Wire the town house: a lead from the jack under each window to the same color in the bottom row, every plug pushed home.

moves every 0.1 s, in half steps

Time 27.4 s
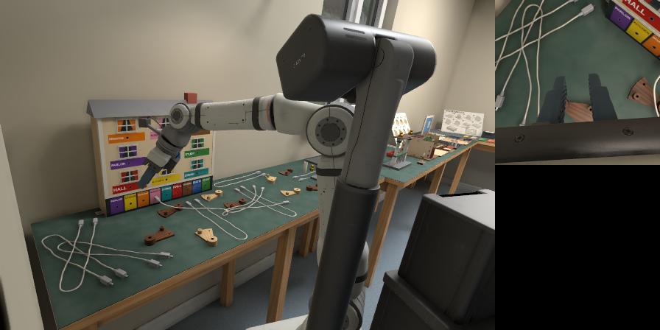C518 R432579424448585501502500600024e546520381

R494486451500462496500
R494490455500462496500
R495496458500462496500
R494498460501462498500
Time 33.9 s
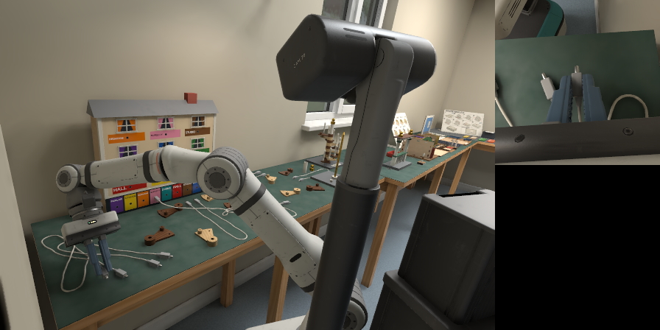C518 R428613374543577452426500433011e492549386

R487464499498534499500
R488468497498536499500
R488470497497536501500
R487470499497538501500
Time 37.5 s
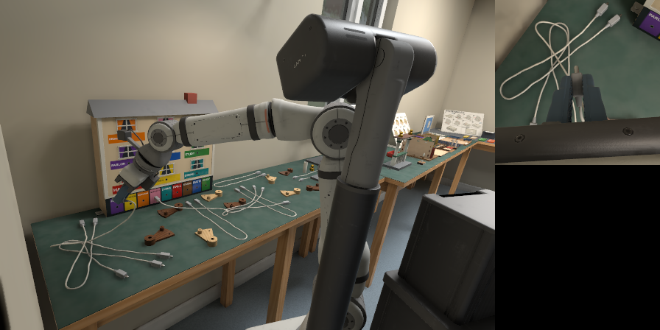C518 R423585409442581513521500598011e546520377

R504536559500536504500
R503540561502536505500
R504542563502538505500
R503540563502538505500
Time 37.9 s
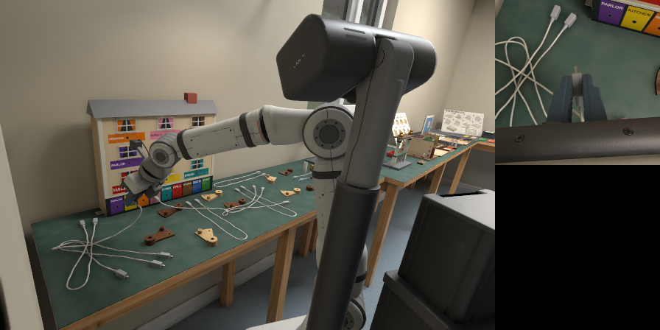C518 R424594422445579529547500588011e542521379

R502542564502538505500
R500544564505536504500
R494546563503532503500
R486544560503524503500
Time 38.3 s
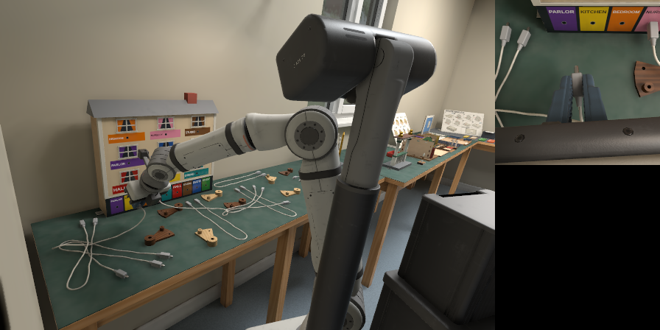C518 R424603436452576544568500573011e534523382

R478542554502516501500
R473536545502510501500
R474530534
R478524525
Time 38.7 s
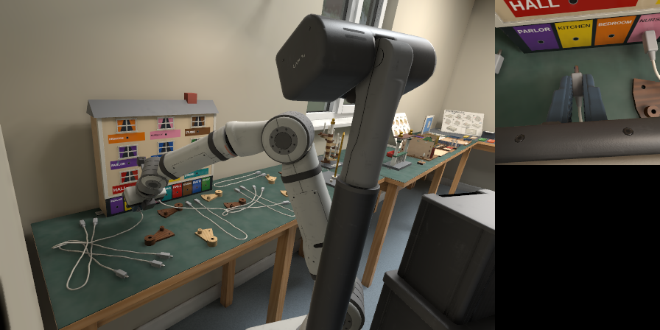C518 R418612446456575549574500567011e524527387

R489512515
R498504505
R500498500
hold
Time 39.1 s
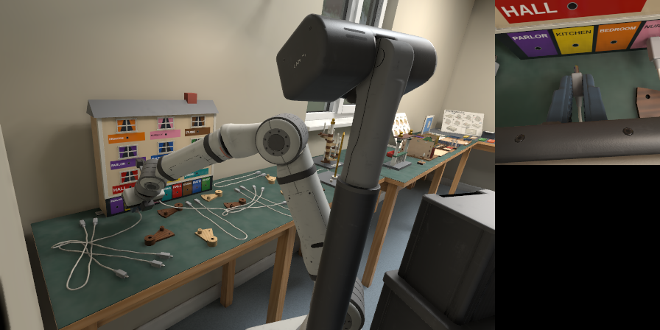C518 R417613448456575549574500567011e521529389

R499500502
R491500509
R485500518
R483500519
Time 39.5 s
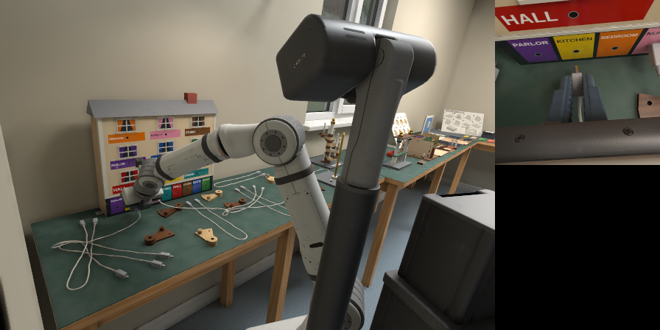C518 R415613450456575549574500567011e520530390

R487498514
R488500512
R490498513
R490500513
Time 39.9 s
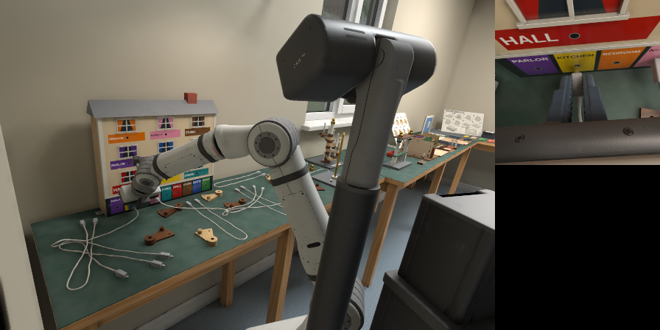C518 R412613453456575549574500567011e517531392

R488500512
R484500515
R484500517
R484500515
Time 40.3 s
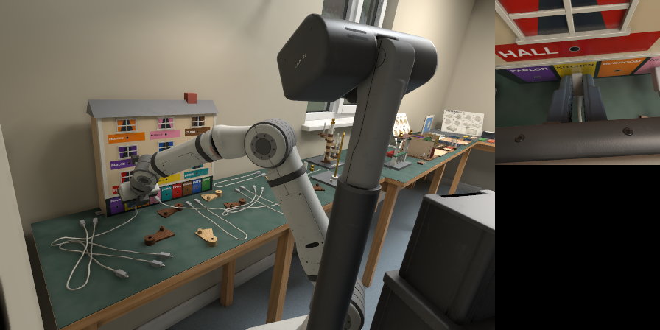C518 R411613454457576548574500567011e516532393

hold
hold
hold
hold
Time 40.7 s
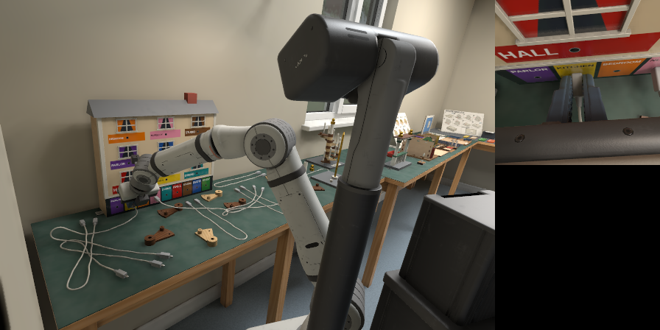C518 R411613454457577548574500567011e516533393

hold
hold
hold
hold
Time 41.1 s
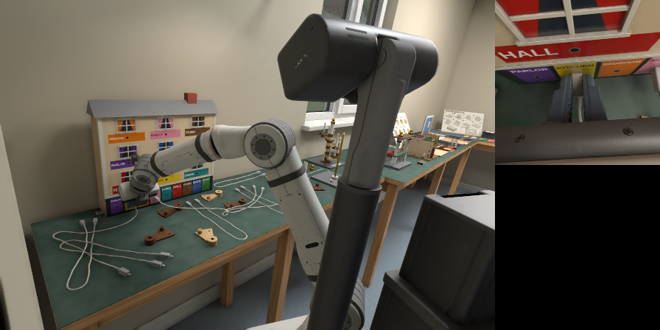C518 R411613454457577548574500567011e516533393

hold
hold
hold
hold
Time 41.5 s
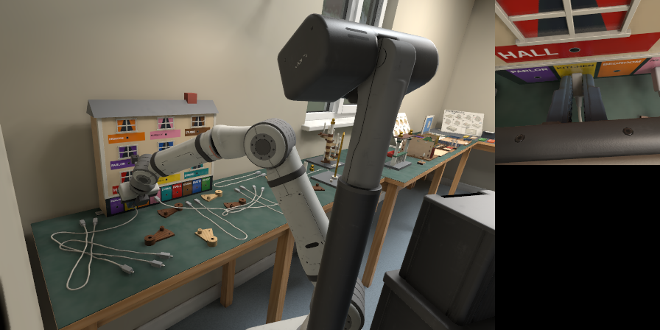C518 R411613454457577548574500567011e516533393

hold
R493500506
R497498501
R498498499
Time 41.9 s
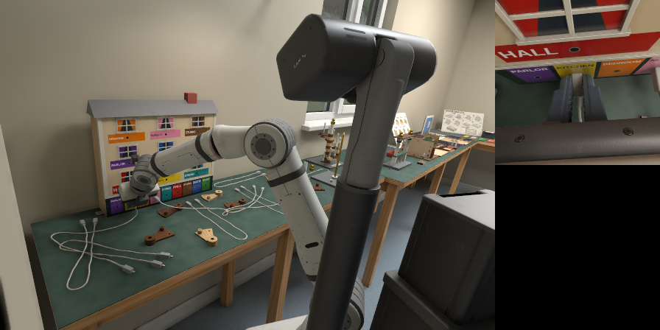C518 R411613454457576548574500567011e516532392

R498498499501500503513
hold
hold
hold
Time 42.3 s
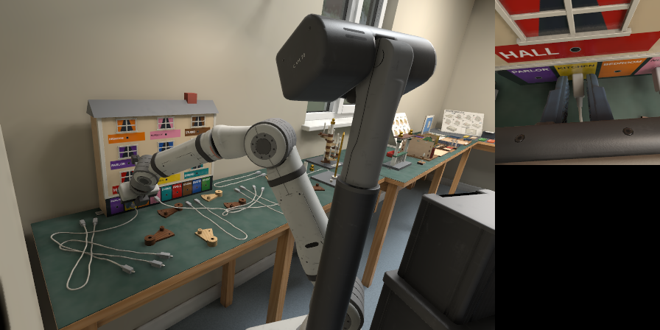C518 R411613454456576549574500567023e516532392

hold
hold
R503498499
R512484488
R522468475
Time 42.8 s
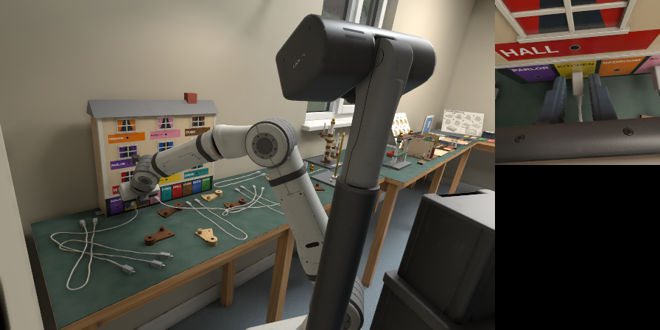C518 R412612453456575549574500567024e517531392

R532452458497500497500
R530448443494500493500
R492446439495502496500
R447454443498504499500
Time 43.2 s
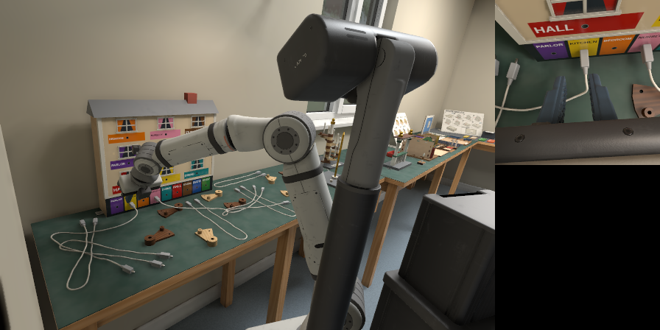C518 R416601443458577547575500567024e524527386

R413466450
R405472457498500499500
R403486467491492491500
R403504476485484484500
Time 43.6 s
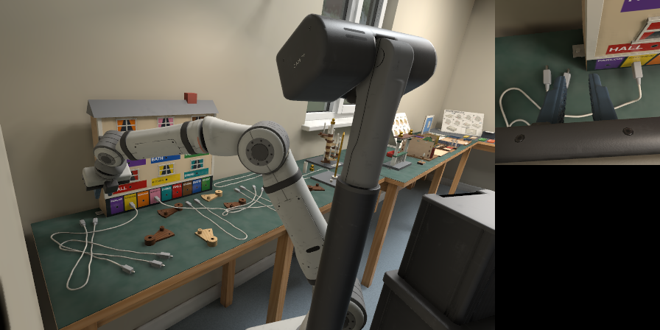C518 R396595433460580544574500567024e510535385

R419528485481482483500
R439548490483484484500
R467550496488488488500
R486544498492494494500
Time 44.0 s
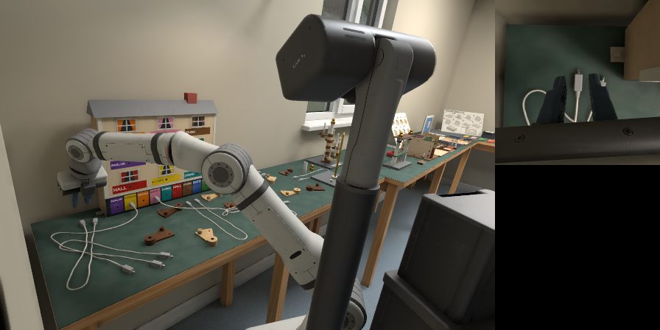C518 R383604430466589530566499575024e493549390

R498522499496498498500
hold
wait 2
R500500500
R500502500
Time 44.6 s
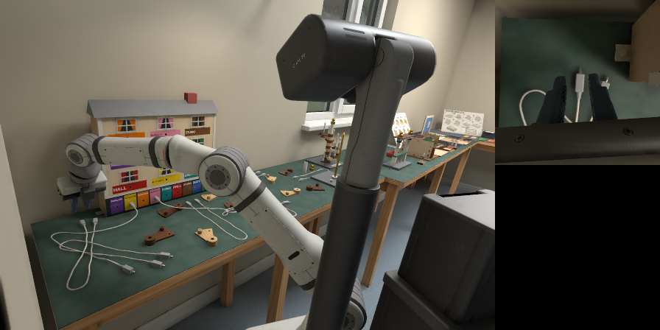C518 R382607430467590528565500576024e492550391

R500508500503504503500
R500514500506508507500
R500522500509512509500
R499528502512514512500
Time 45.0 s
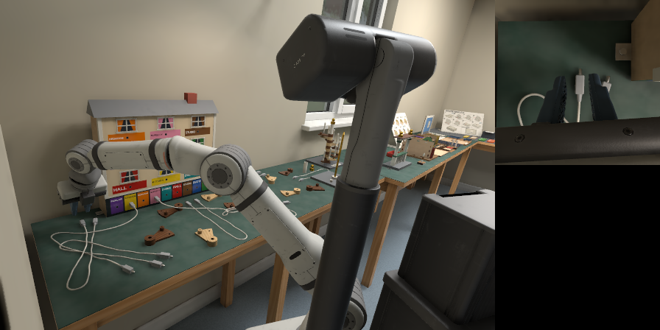C518 R382610430465587534569500572024e493549389

R499530502512514512500
R500526500509512509500
R498522499506508507500
R500520500
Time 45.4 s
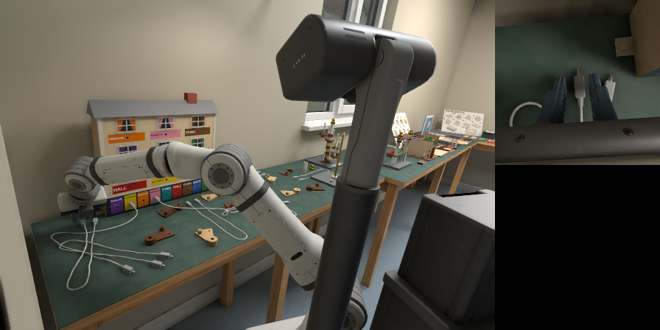C518 R382616431462582543575500566024e494548387

R502518501
R500516500
R500510500
hold
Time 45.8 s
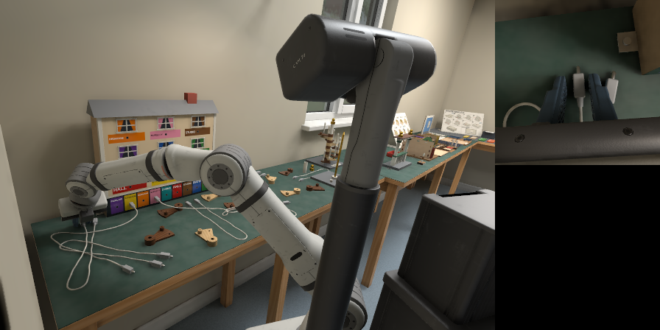C518 R382619431462582543575501566024e493548387

hold
R500500500502500501476
hold
hold
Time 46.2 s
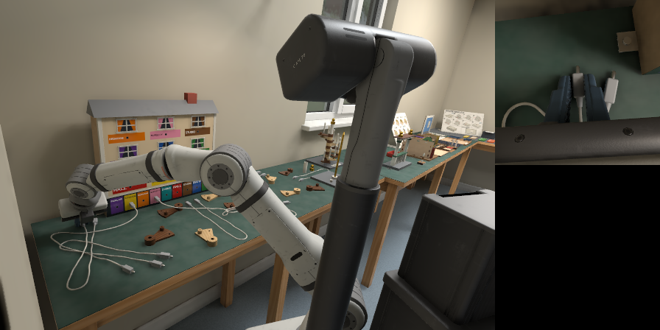C518 R382619431462581544575500566012e493548387

hold
hold
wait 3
R506478496
R515456491504500502500
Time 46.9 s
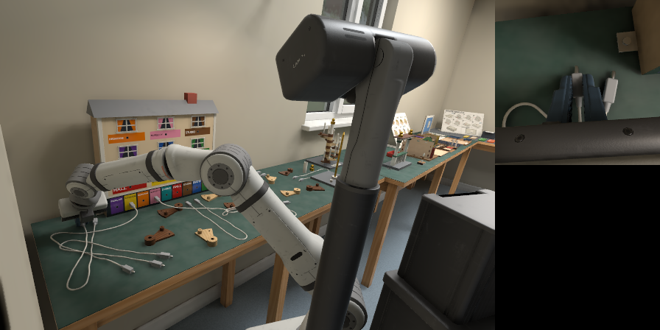C518 R382618430462581544575500566011e494547387

R532440492511500509500
R545440498516500514500
R556446508507500508500
R563460515497502497500
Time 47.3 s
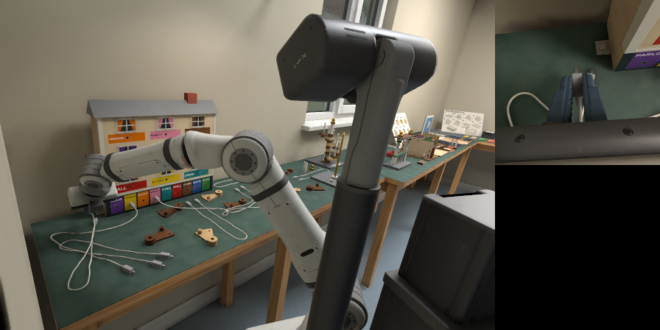C518 R391605430456575549575500566011e506537384

R574482516491502491500
R583500511491500491500
R581516510499498497500
R569526512506496505500
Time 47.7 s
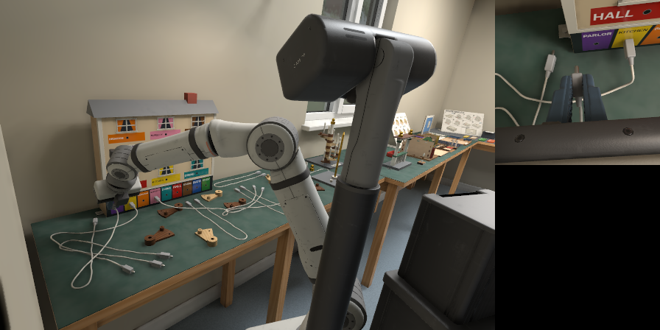C518 R408604433459579546575500566011e518529384

R532534521508498506500
R496538533505498504500
R476536533
R480524526
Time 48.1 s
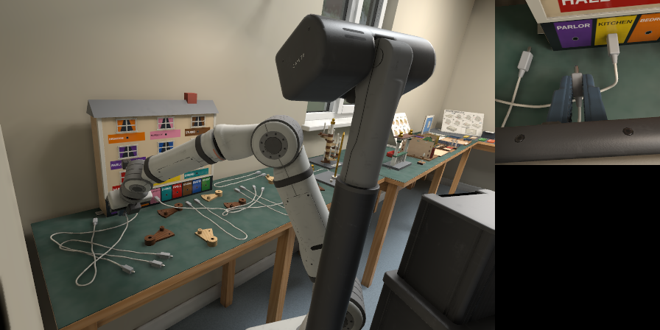C518 R410612439456576548574500567011e518530386

R487510514
R496504505
R500498500
hold
